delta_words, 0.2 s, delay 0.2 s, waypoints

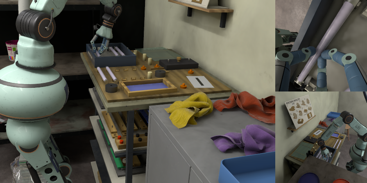R -207 444 1715, -32 94 -10, 91 33 27, 8, tips 0 -20 146, 6 5 144, -6 5 145. Base. Camera 495, 1 37 93, 100 -3 0

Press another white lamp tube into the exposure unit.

R right 1 up 19 tipaway 0 open 24t500495501i515507502m485507502 B499499500
